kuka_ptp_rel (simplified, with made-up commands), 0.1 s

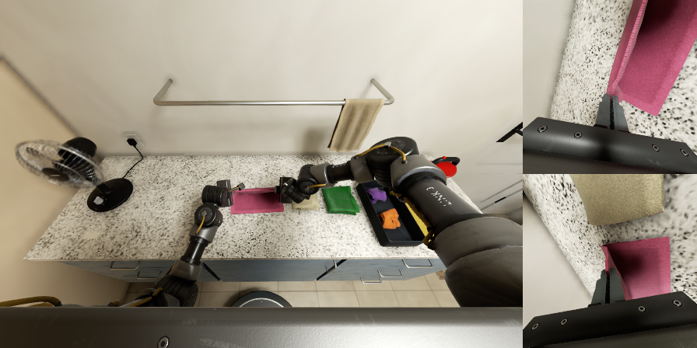R joints 76 14 -124 84 -24 -39 60, 613 -88 344, 58 17 -80, -81 7 -58, 3. L joints 11 -3 -14 93 7 -66 103, 596 143 349, 61 -11 -79, -79 -14 -60, 3. Torso joints 936. Base. Head 0 50. Camera 127 -1 1040, 64 0 -77, 0 -100 0

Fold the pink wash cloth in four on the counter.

R: PTP_REL {A1 -0.97, A2 0.41, A3 -0.68, A4 1.04, A5 2.58, A6 -2.49, A7 -1.55}
R: GRIP(2.1)
L: PTP_REL {A1 -1.30, A2 0.81, A3 -1.72, A4 0.42, A5 2.13, A6 1.80, A7 -0.15}
L: GRIP(2.3)
SET_torso({t1 -1.0})
